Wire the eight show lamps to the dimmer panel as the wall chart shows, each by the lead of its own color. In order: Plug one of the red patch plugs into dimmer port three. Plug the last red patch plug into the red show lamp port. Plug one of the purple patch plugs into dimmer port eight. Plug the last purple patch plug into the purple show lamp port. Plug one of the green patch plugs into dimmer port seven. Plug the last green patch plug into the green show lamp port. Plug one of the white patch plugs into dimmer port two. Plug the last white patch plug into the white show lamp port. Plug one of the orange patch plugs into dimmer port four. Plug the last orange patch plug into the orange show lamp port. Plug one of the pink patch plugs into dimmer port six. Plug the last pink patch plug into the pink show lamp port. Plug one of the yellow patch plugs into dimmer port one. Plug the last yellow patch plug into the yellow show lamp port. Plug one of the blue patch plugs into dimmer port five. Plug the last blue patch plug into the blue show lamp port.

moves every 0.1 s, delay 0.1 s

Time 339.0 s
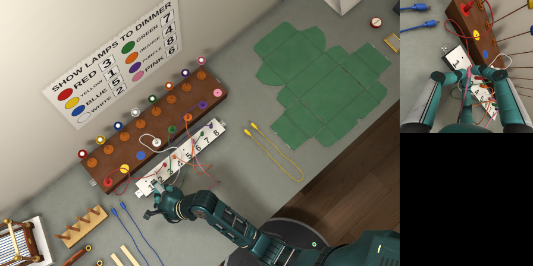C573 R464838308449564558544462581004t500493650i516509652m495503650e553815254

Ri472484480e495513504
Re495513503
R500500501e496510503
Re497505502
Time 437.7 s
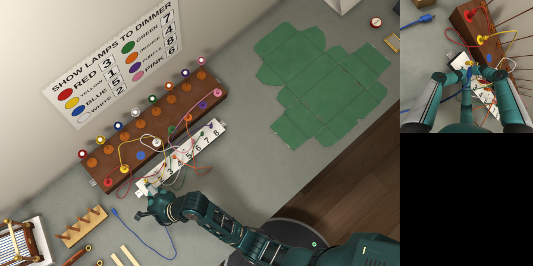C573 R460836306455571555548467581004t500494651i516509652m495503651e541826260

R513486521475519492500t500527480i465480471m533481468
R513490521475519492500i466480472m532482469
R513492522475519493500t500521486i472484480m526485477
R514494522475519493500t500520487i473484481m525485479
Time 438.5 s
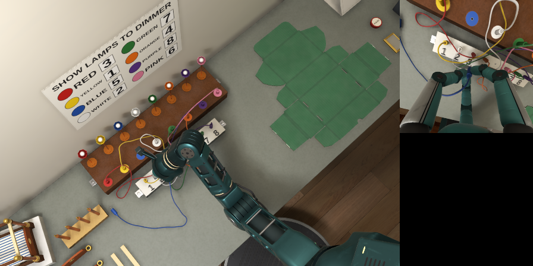C573 R472828322491600505584504554004t500494651i516509652m495503651e530807288

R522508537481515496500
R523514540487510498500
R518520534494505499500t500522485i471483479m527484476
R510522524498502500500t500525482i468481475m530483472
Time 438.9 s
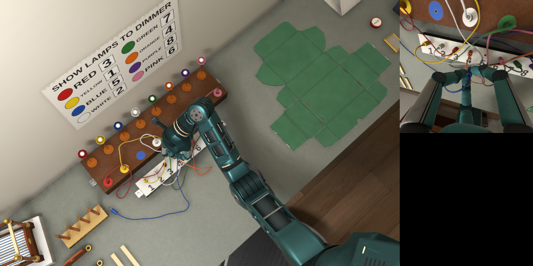C573 R481831336496597478594511533004t500494651i516509652m495503651e534797301

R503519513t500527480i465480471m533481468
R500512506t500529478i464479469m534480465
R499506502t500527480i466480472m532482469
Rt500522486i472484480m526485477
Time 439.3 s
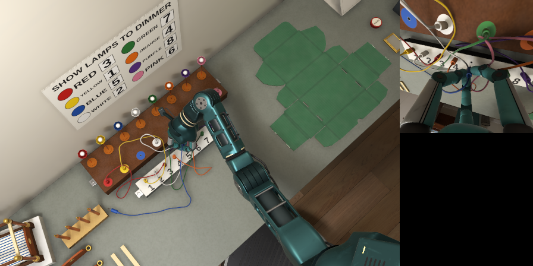C573 R484838343496597476594512531003t500494651i516509651m495503651e535793305

Rt500520487i473485482m525485479
hold
Ri473484481
Rt500521486
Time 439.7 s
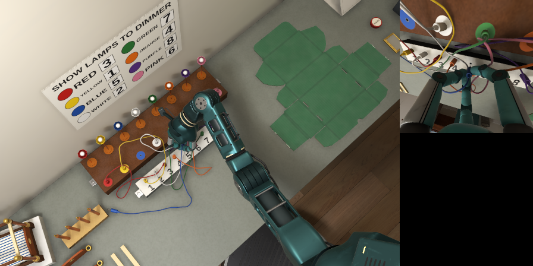C573 R484839343496597476594512531004t500494651i516509652m495503651e535793305

hold
hold
hold
hold
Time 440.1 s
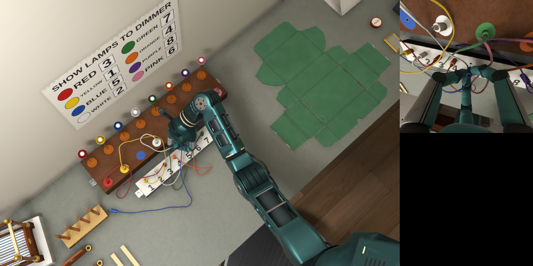C573 R484839343496597476594512531004t500494651i516509652m495503651e535793305

hold
hold
hold
R499503499501500501500
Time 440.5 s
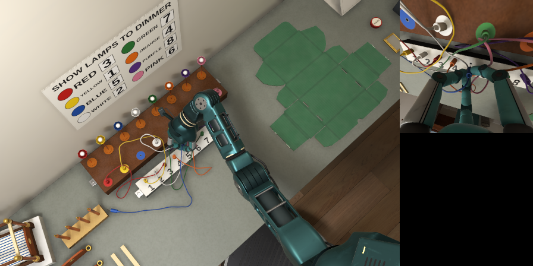C573 R484839343496597476594512531004t500494651i516509652m495503651e535793305

R499506498503500502500
R499507497
R500505497
R501503498
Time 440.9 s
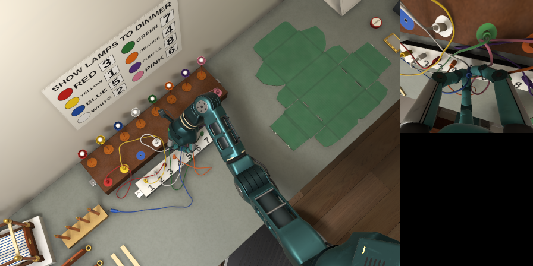C573 R483841342494598479594513532004t500494651i516509652m495503651e536796303

R502503498
R502503499
R501503499
R500503500
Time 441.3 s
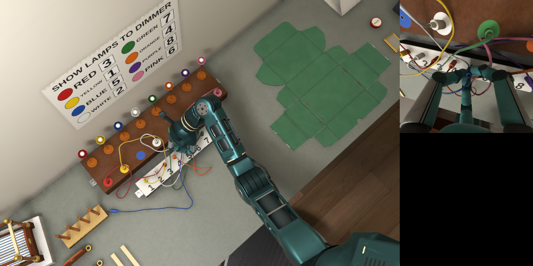C573 R484842342494598479594513532004t500494651i516509652m495503651e536797303

R500503500
R500504500t500522485i471483479m527484476
Rt500525482i468482475m530483472
R499503499t500524483i469482476m529483473
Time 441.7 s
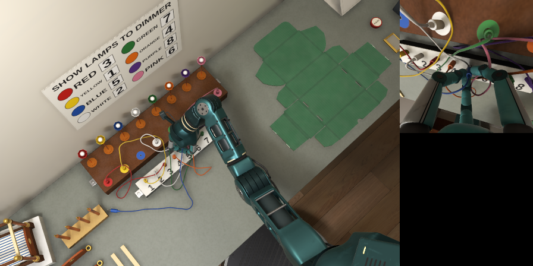C573 R484843342494598479594513532004t500494651i516509652m495503651e536797303

Rt500525482i468482475m530483472
Rt500528480i465480472m533481468
Rt500529478i464479469m534480465
R500502499
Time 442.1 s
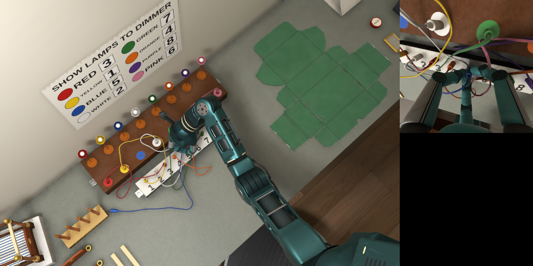C573 R484843342494598479594513532004t500494651i516509651m495503651e536797303

R500505499
R500508500m534480466
R500510500
R500510500
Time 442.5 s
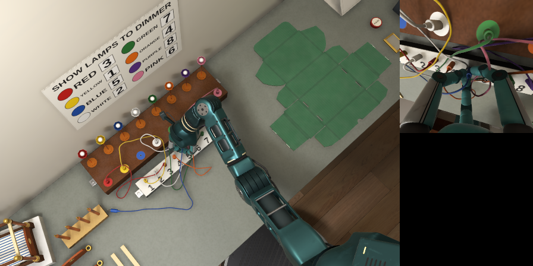C573 R484844342494598479594513532003t500494651i516509651m495503651e536797303

R500513499
R500515499
Ri464480470
hold
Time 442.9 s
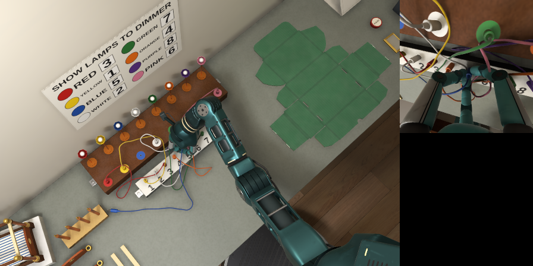C573 R484845342493598480594513532003t500494651i515509651m495503650e536797303

R500505500
R500502500
R500499500
R500497500
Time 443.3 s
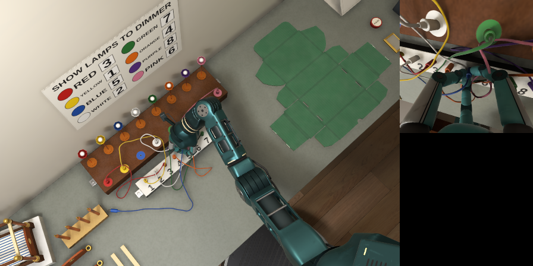C573 R484846342494598479594513532003t500494651i515509651m495503651e536798302

R500497500
Rt500524483i469482477m529483473
Rt500523484i470483478m528484475
Rt500526481i467481474m531482470
Rt500527480i466480472m532481468
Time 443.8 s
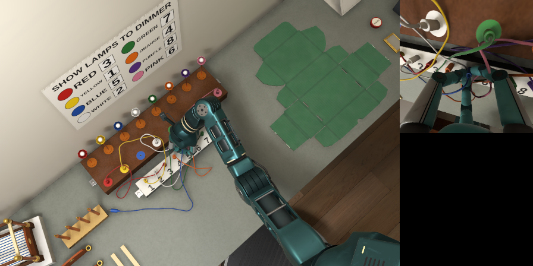C573 R484846342494598479594512532004t500494651i516509651m495503651e536798302

Rt500519487i472484481m524486479
Rt500502496i487492494m505497494
Rt500490501i499499500m491505501
Rt500489502i500500501m489506502
Rt500489503m488507503
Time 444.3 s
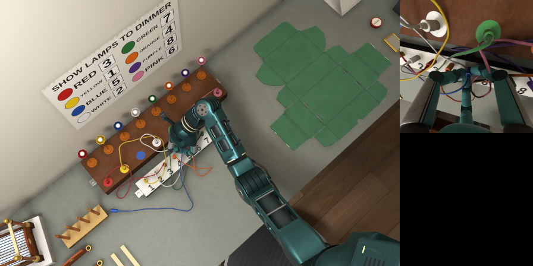C573 R484845342494598479594513532010t500488651i516509652m491505650e536798302

R500500499m493504502
Rt500499500m498501501
hold
R500498500i498499500
R501494500
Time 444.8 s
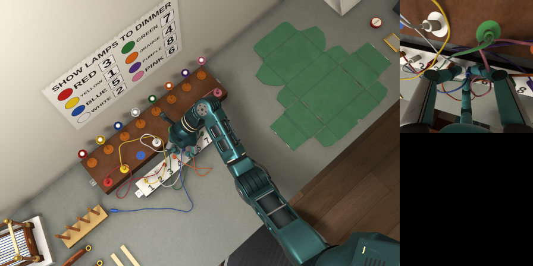C573 R484845342494598479594513532022t500481653i517510653m483510653e536797303

R501487501i498499499
R501481502
R500473502
R500469501
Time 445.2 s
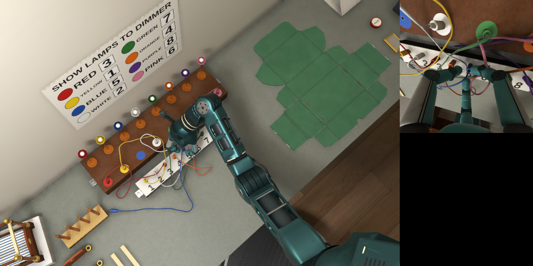C573 R484840342494598479594513532021t500482652i516509653m483510653e536796303

R500478500i501500500
hold
hold
R500500500
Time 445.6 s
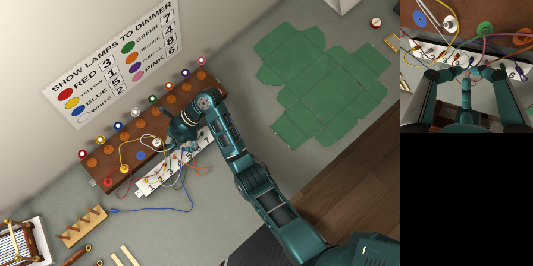C573 R484832342494598479594513532021t500482652i516509652m483510653e536794305

hold
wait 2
R498488498501500501500
R494476494503499501500
R484469484507495503500
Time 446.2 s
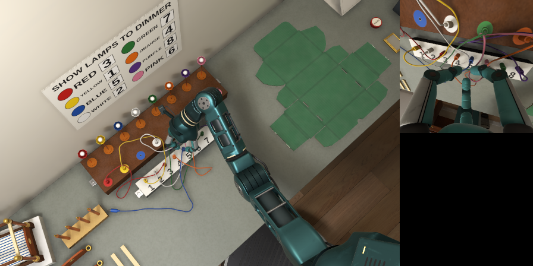C573 R484830342493598479594513532021t500482652i516509652m483510653e536794305

R474470473511489505500
R469479467515482507500
R468490467518477509500
R470499469519474510500
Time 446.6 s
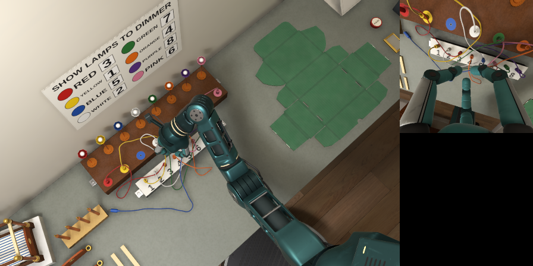C573 R475819333489599493587513547021t500482652i516509652m483510653e530796299

R473503470519473510500
R475506471518474510500
R476508471518474510500
R477511472518473510500
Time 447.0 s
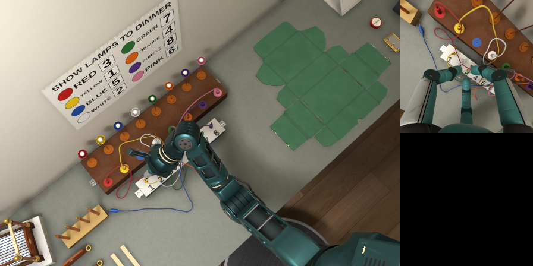C573 R463819321473595513562507578021t500482652i516509652m483510653e526804289

R478513472517472511500
R479514472517472512500
R480516471516472512500
R480518471516472512500
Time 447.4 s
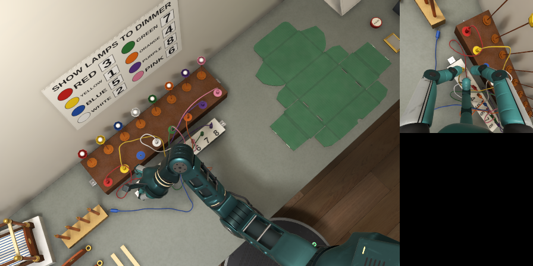C573 R453824310452585522527491596021t500482652i516509652m484510653e527811279

R480521471515472512500
R480525472514473512500
R481528473513474511500
R485530479509480508500
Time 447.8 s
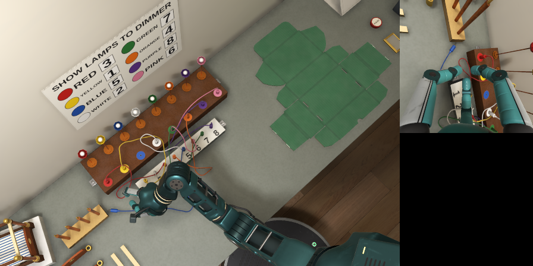C573 R444832298431571515492471595021t500482652i516509652m484510653e530817272

R489528485506486504500
R494522492502493501500
R497513496
R499506499
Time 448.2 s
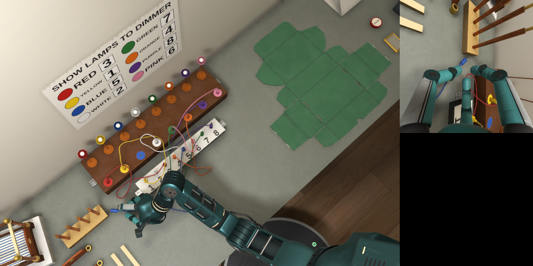C573 R439843291424564506474461589021t500482652i516509652m484510653e531819268

hold
hold
hold
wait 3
R490503501
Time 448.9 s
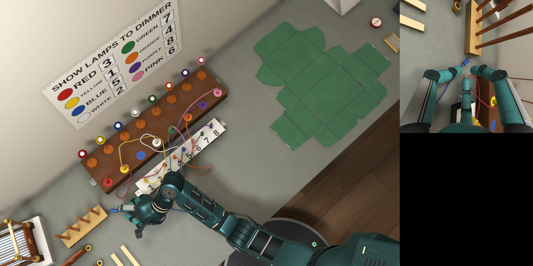C573 R438845291424564506474462589021t500482652i516509652m484510653e531819268

R480507502
R475509502
R477509502
R483510501
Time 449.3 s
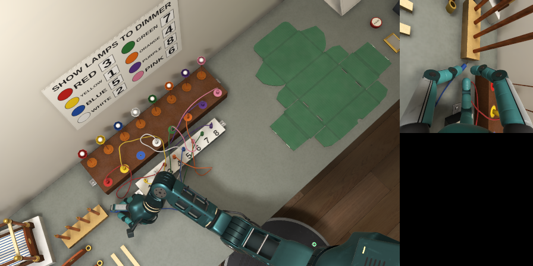C573 R431848291424565506474462589021t500482652i516509652m484510653e527815269

R490511500
R496510500
R499508500
R500506501
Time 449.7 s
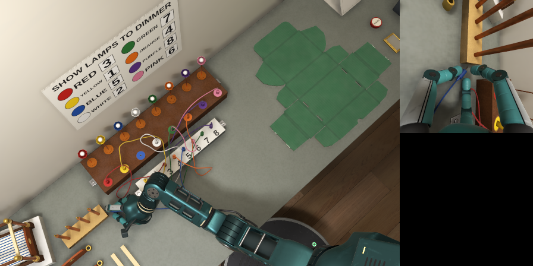C573 R427852291424564506474462589021t500482652i516509652m484510653e523813270

R500504500
hold
R500502500
Rm501500499
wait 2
Rt500498501
Rt500501500i498499500m502499500
Rt500504500i496498500m503498500
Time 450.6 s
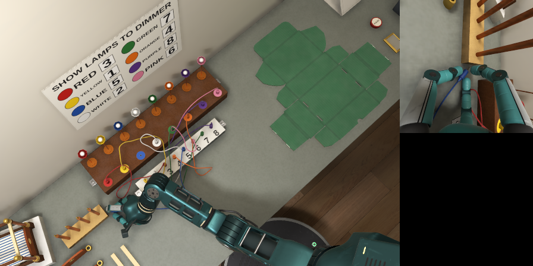C573 R427853291424564505474462589019t500483652i516509652m485509652e523813270

hold
Rt500504500i496498500m504498500
Rt500498500i496498500m499500500
Rt500501500i498499499m502499499
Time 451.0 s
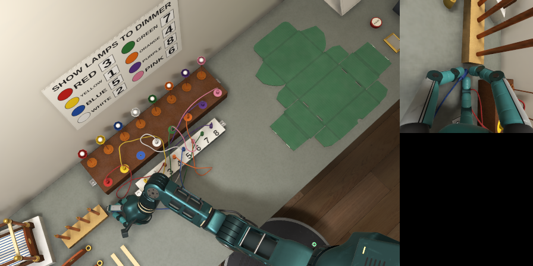C573 R427853291424564506474462589012t500486652i512507652m487508653e523813270

Rt500504498i495497497m506497497
Rt500506498i494496496m508495496
hold
Rt500504499i499499500m505497498
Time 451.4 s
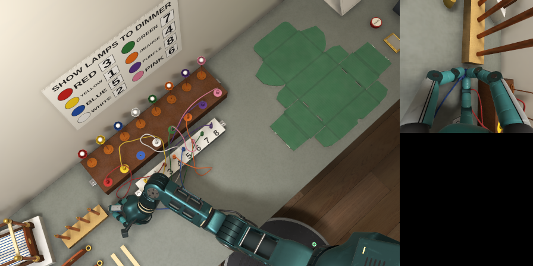C573 R427853291424565506474462589006t500487652i506504650m488507652e523813270

Rt500502499i503501501m503498499
R500497500
R500494500
R500489500
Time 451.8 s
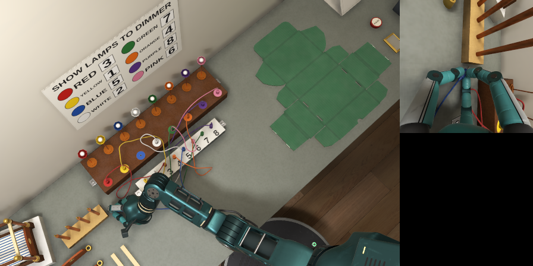C573 R427852291424565506474462589008t500487652i508504650m488507652e523813270

R500483500
R501468501502501503500
R503454503505503507500
R507448507506507508500
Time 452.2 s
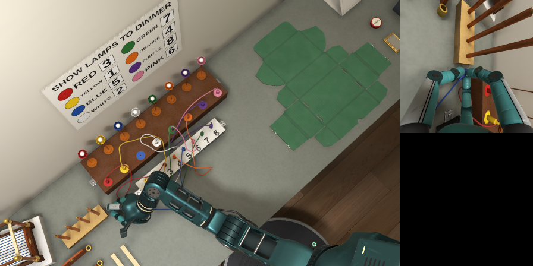C573 R427842292422562508476459588008t500487652i508505650m488507652e523813270

R510448513506511507500
R515454520504518506500t500504499i499499500m504497498
R521463524502525505500t500505498i498499499m505497497
R530479520499529504500i497498499m506496497
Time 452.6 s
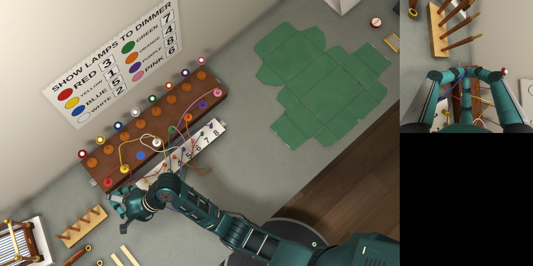C573 R432822299420554528498452588008t500487652i508504650m488507652e526815269

R538495513496530504500t500505497i497498498m507496496
R542514505494528502500t500506497m507495496
R541528499493524500500m507495496
R533540498493518497500m506496497
